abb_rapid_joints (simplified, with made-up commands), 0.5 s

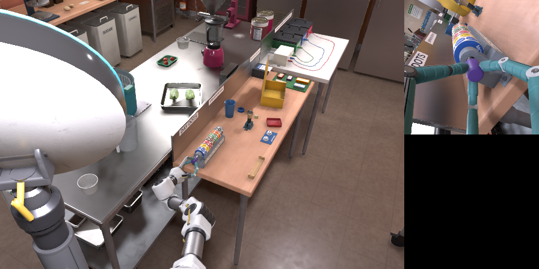R joints 78 57 -116 50 13 -62 -53, 660 -879 84, 25 -95 -19, -5 18 -98, 18, tips 0 -11 197, 15 10 198, -14 10 199. Torso joints 275. Base. Camera -267 53 1318, 53 -57 -63, -73 -69 1
MoveAbsJ [77.8,57.2,-116.2,49.8,13.2,-62.1,-52.9], v10, fine, tool0;
g_MoveTo 18.3;
Set_thumb [0.0,-11.1,197.4];
Set_index [14.9,10.5,198.4];
Set_middle [-13.9,10.3,199.0];
Set_torso [275.2];
Set_base [0.0,0.0,0.0];

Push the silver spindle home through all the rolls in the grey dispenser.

MoveAbsJ [76.0,54.0,-116.5,40.3,14.8,-56.0,-53.4], v80, fine, tool0;
g_MoveTo 30.2;
Set_thumb [0.0,7.0,191.4];
Set_index [-27.0,-6.5,177.4];
Set_middle [28.2,-8.6,176.9];
Set_base [0.0,0.1,0.0];
